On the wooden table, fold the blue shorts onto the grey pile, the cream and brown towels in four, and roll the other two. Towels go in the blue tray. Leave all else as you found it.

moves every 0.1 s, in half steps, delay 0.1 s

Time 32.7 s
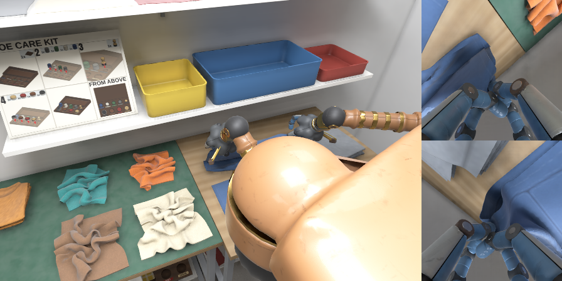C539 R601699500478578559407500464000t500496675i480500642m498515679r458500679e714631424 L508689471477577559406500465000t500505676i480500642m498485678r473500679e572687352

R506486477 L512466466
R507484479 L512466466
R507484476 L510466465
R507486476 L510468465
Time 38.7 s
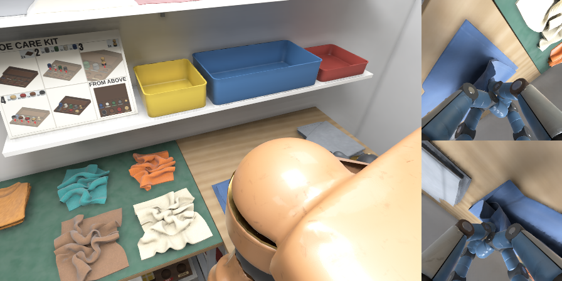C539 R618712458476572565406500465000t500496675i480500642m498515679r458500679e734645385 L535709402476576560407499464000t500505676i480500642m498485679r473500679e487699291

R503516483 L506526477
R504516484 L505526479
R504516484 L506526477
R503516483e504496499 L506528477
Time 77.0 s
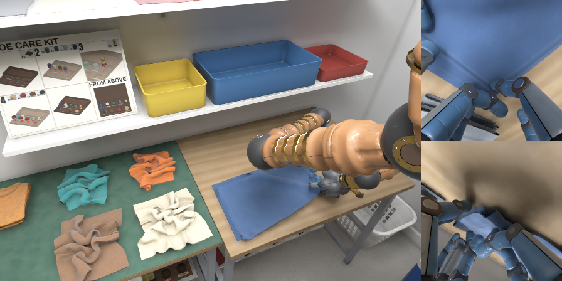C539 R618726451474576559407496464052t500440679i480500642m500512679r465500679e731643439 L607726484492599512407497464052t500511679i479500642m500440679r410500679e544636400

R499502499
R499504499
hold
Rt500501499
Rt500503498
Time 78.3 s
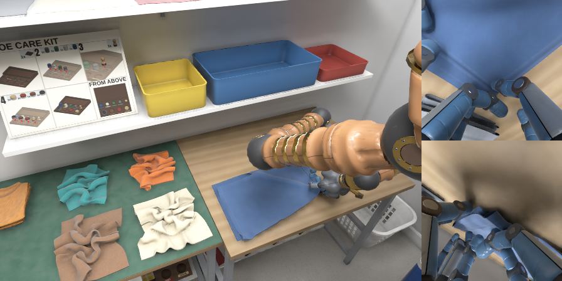C539 R618727451475576559407497464049t500442678i480500642m499511678r465500679e731644439 L607726484492599512407497464052t500511679i479500642m500440679r410500679e544636400

Rt500496502 Lm500510500
Rt500495501
Lm500510500
Rt500495500 Lm500509500
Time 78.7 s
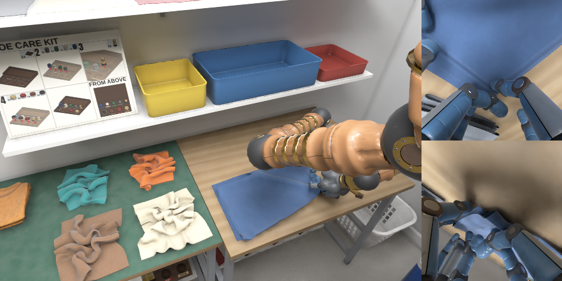C539 R618727451475576560407497465050t500442679i480500642m499511678r465500679e731644439 L607726484492599512407497464044t500511679i479500642m500448679r410500679e544636400

Rt500496499
hold
Rt500498499
Rt500500499
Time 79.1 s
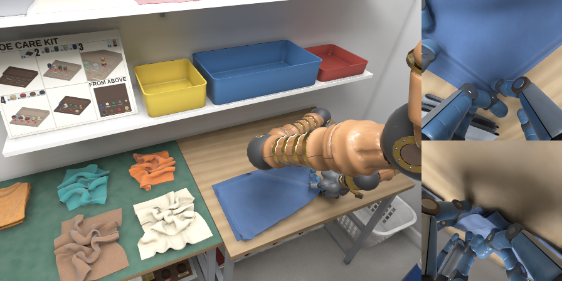C539 R618727451475576559407497464051t500440678i480500642m498511678r465500679e731644439 L607726484492599512407497464037t500511679i479500642m500455679r410500679e544636400

Rt500502501
Rt500504502
Rt500505503
Rt500505502
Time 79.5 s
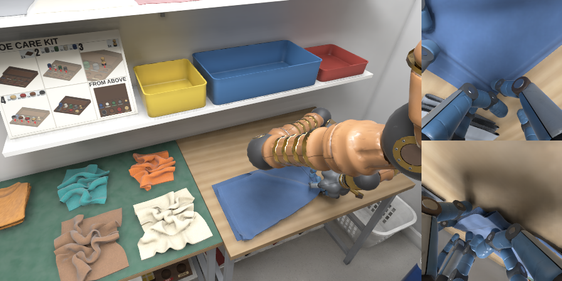C539 R618727451475576560407497465050t500442678i480500642m498512679r465500679e731644439 L607726484492599512407497464037t500511679i479500642m500455679r410500679e544636400

hold
Rt500517499
Rt500519498
Rt500521496
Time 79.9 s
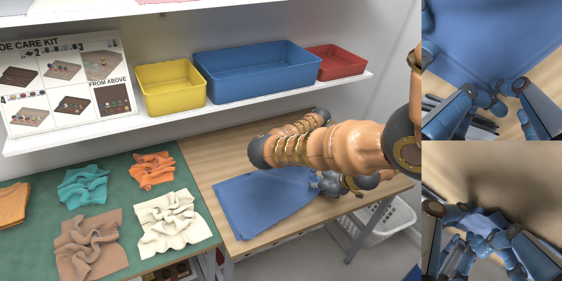C539 R618726451476576560406498465042t500451680i480500642m499512679r465500679e731644439 L607726484492599512407497464037t500511679i479500642m500455679r410500679e544636400

Rt500520494
Rt500513494
Rt500497500
Rt500487504
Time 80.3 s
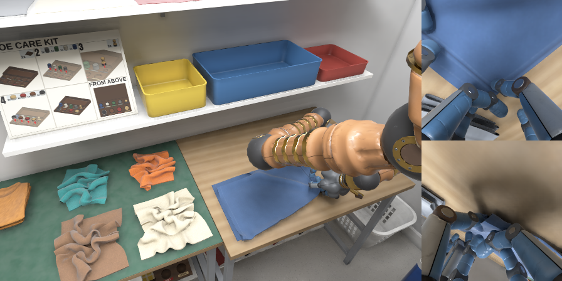C539 R618727451475576559407496464020t500472674i480500642m498511678r465500679e731644439 L607726484492599512407497464036t500511678i479500642m500455679r410500679e544636400

Rt500486505
hold
Rt500490502
Rt500487502
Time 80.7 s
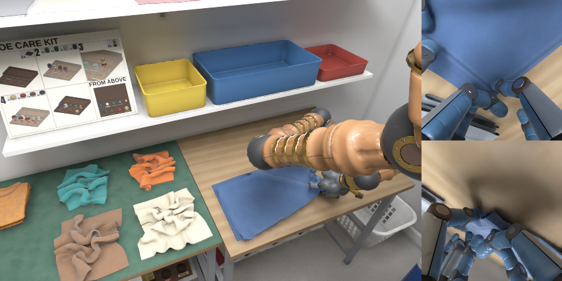C539 R618727451474576559407496464031t500460678i480500642m498511678r465500679e731644439 L607726484492599512407497464036t500511678i479500642m500455679r410500679e544636400

Rt500486502
R501504499t500489501
Rt500495501 Lm500507500
Rt500502500 Lm500507501
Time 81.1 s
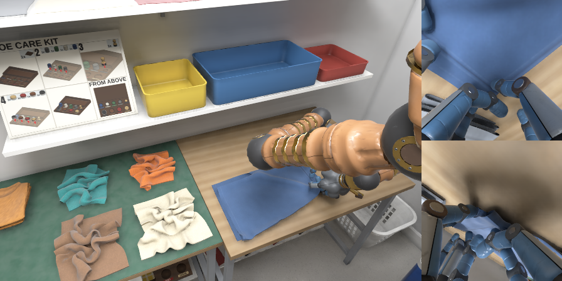C539 R618727451475576560407497464041t500450678i480500642m498511678r465500679e731644439 L607726484492599512407497464036t500511678i479500642m500455679r410500679e544636400

Rt500509500 Lm500507501
Rt500514499 Lm500508500
Rt500517498 Lm500509499
Rt500515497
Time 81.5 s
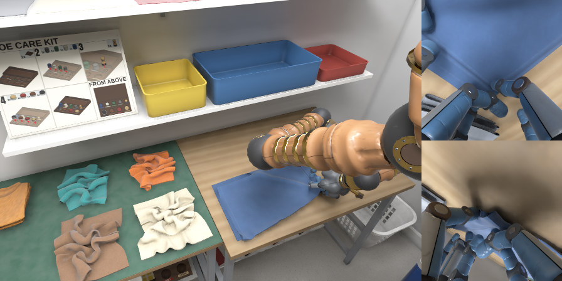C539 R618727451475576560407497464032t500460678i480500642m498512679r465500679e731644439 L607726484492599512407497464027t500511678i479500642m500465680r410500679e544636400

Rt500506498
Rt500494501
Rt500488502
Rt500489502
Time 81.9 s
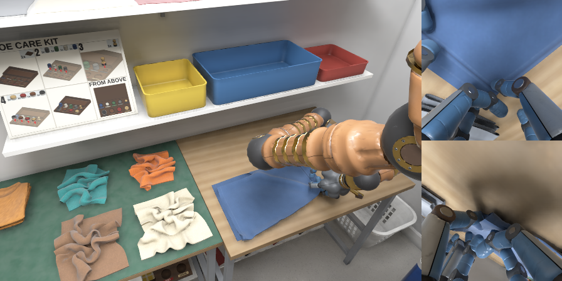C539 R618727451474576559407496464027t500465677i480500642m498511678r465500679e731644439 L607726484492599512407497464022t500511678i479500642m500470679r410500679e544636400

Rt500487502
Rt500486502
Rt500485502
Rt500489502
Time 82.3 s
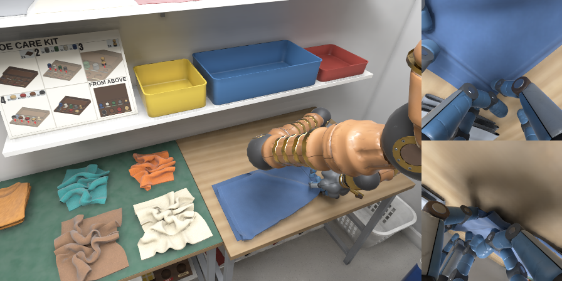C539 R618727451475576559407497464038t500453678i480500642m498511678r465500679e731644439 L607726484492599512407497464022t500511678i479500642m500470679r410500679e544636400

Rt500508504
Rt500509504
hold
hold
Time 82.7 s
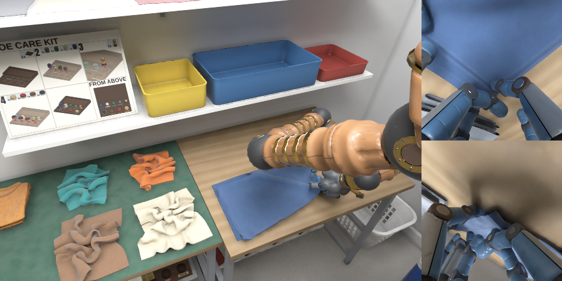C539 R619726451476576560406498465038t500455682i480500642m499512679r465500679e731644439 L607726484492599512407497464022t500511679i479500642m500470679r410500679e544636400

hold
hold
hold
hold
hold
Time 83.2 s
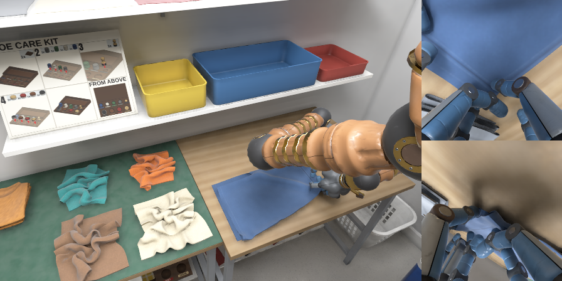C539 R619726451476576560406499465037t500455683i480500642m499512679r465500679e730644439 L607726484492599512407497464022t500511679i479500642m500470679r410500679e544636400

hold
R494506500
R494504500
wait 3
Rt500521494
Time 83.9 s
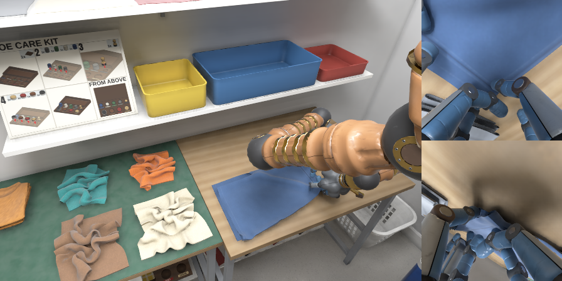C539 R619726451476576560406498465036t500456683i480500642m500512679r465500679e731644439 L607726484492599512407497464022t500511678i479500642m500470679r410500679e544636400

Rt500524492
Rt500526489
Rt500509496
Rt500495502
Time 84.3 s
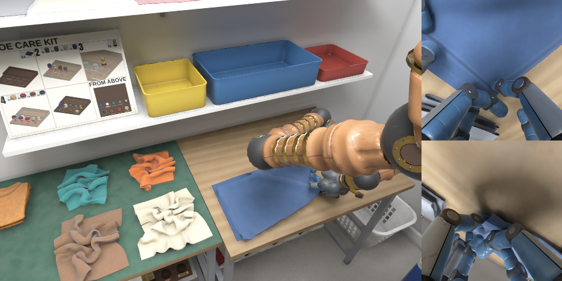C539 R618727451475576559407497465013t500478676i480500642m499511678r465500679e731644439 L607726484492599512407497464022t500511678i479500642m500470679r410500679e544636400

R500500497t500490505
Rt500492503
hold
Rt500498501
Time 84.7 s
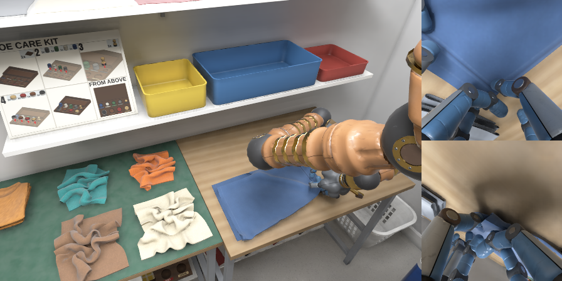C539 R618727451474576559407496464019t500472678i480500642m499511678r465500679e731644439 L607726484492599512407497464022t500511678i479500642m500470679r410500679e544636400

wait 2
Rt500510501
hold
Rt500510500
Rt500513497
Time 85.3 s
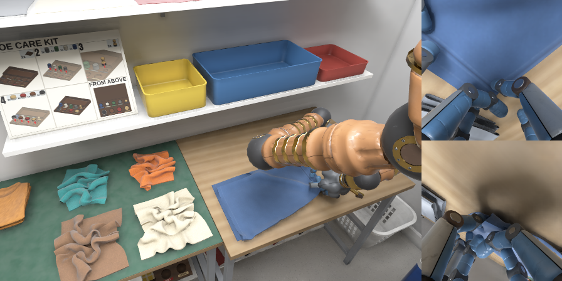C539 R618726451475576559407496465014t500478680i480500642m499512679r465500679e731644439 L607726484492599512407497464022t500511678i479500642m500470679r410500679e544636400

Rt500515496
Rt500510496
Rt500500499
Rt500496500
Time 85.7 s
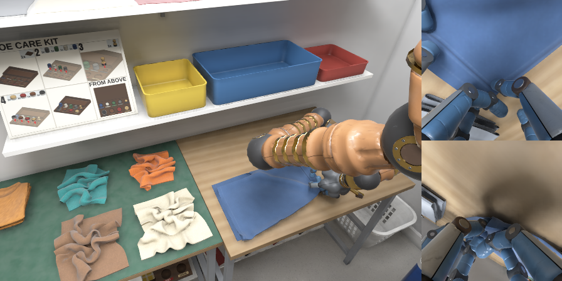C539 R618726451475576559407496465006t500488679i480500642m499513679r465500679e731644439 L607726484492599512407497464022t500511678i479500642m500470679r410500679e544636400

Rt500496500
hold
hold
hold
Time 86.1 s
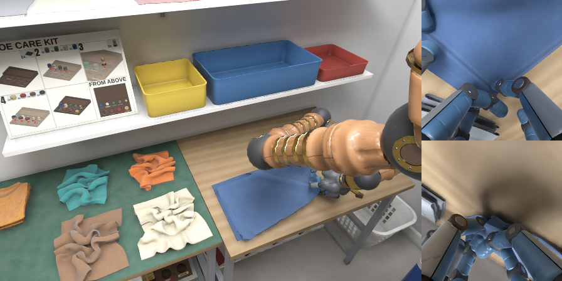C539 R618727451474576559407496464010t500483679i480500642m499513679r465500679e731644439 L607726484492599512407497464022t500511678i479500642m500470679r410500679e544636400

Lm500507500
hold
Lm500507500
Lm500507500
Lm500507500
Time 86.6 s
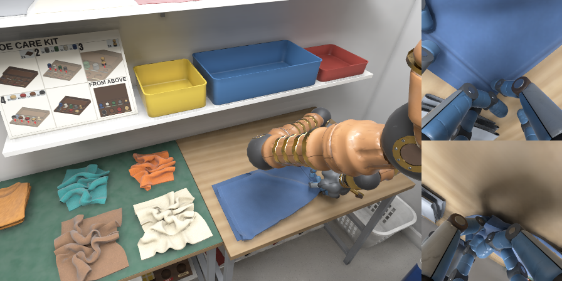C539 R618727451474576559407496464010t500483679i480500642m498513679r465500679e731644439 L607726484492599512407497464016t500511678i479500642m500476679r410500679e544636400

hold
hold
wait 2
Rt500519491m502486492
hold
